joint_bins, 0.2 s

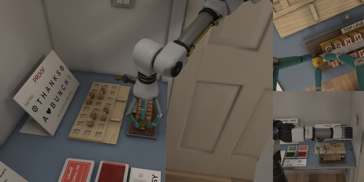R joints 80 63 -121 130 57 -64 -164, 380 -261 59, 0 0 -100, -50 -87 0, 31, tips 0 -22 200, 19 11 200, -19 10 200. Torso joints 488. Base. Camera 138 265 691, 36 -68 -64, -86 -50 5

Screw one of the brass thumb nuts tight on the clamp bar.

128 128 128 128 128 128 128 44 128 130 128 127 128 128 129 128 128 128 128 128 128
